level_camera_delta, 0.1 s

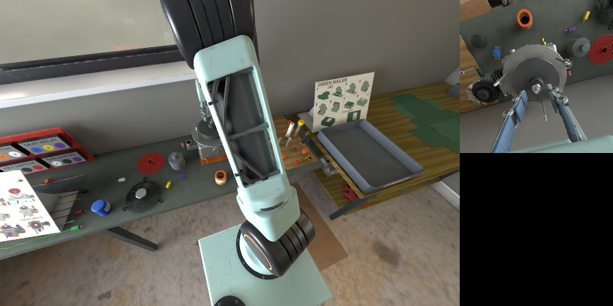R -84 497 601, -5 98 18, -96 0 -28, 49. Base. Camera 1540, 0 79 61, 100 0 0

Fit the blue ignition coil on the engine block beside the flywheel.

R531474487496507500500 B500500500
